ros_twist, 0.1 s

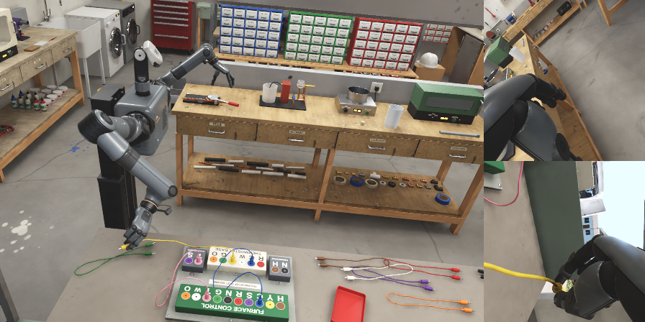R 150 -572 173, -60 -36 -71, 32 -93 21, 0, tips 15 36 123, 25 60 125, 6 45 64, -13 41 57. L 332 635 359, 0 0 -100, -100 0 0, 96, tips 17 13 122, 29 -106 123, 6 -107 125, -18 -107 121. Base. Camera 569 -1538 1185, -3 85 -53, 99 8 8

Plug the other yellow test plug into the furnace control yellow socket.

right_twist: {linear: {x: 0.000, y: 0.001, z: 0.022}, angular: {x: 0.00, y: 0.00, z: 0.00}}
right_gripper: {position: 0.000}
right_thumb: {thumb_x: -0.003, thumb_y: -0.022, thumb_z: 0.009}
right_index: {index_x: 0.000, index_y: 0.022, index_z: 0.001}
right_middle: {middle_x: 0.000, middle_y: 0.000, middle_z: 0.000}
right_ring: {ring_x: 0.000, ring_y: 0.000, ring_z: 0.000}
left_twist: {linear: {x: 0.000, y: 0.000, z: 0.000}, angular: {x: 0.00, y: 0.00, z: 0.00}}
left_gripper: {position: 0.096}
left_thumb: {thumb_x: 0.000, thumb_y: 0.000, thumb_z: 0.000}
left_index: {index_x: 0.000, index_y: 0.000, index_z: 0.000}
left_middle: {middle_x: 0.000, middle_y: 0.000, middle_z: 0.000}
left_ring: {ring_x: 0.000, ring_y: 0.000, ring_z: 0.000}
cmd_vel: {linear: {x: 0.000, y: 0.000}, angular: {z: 0.00}}
